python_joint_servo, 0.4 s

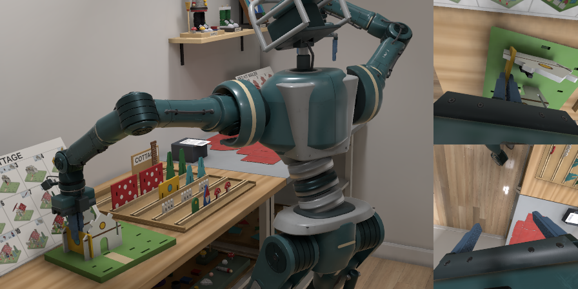R joints 149 59 -112 98 -57 115 -105, 361 -328 1257, 0 -1 -100, 58 82 0, 110. L joints 54 111 -86 96 -79 59 3, 217 623 879, 0 0 -100, 36 -93 0, 5. Torso joints 407. Base. Camera -1243 1032 1510, 83 -49 -26, -51 -86 -3
right.servo_j([2.599, 1.036, -1.953, 1.705, -0.994, 2.013, -1.829])
right.gripper.move(0.110)
left.servo_j([0.944, 1.941, -1.506, 1.674, -1.380, 1.031, 0.055])
left.gripper.move(0.005)
torso.move(0.407)
base.move(0.000, 0.000, 0.000)

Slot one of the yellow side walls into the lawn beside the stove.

left.servo_j([0.936, 1.927, -1.522, 1.665, -1.381, 1.008, 0.055])
left.gripper.move(0.020)
